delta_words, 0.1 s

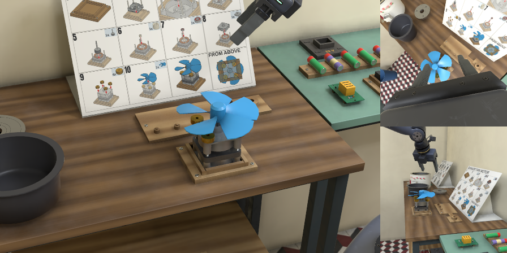R 101 503 1069, -60 78 14, 22 0 98, 70. Base. Camera 772, 1 56 83, 100 -1 0

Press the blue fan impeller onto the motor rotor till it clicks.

R down 1 near 1 tipaway 0 B500500500
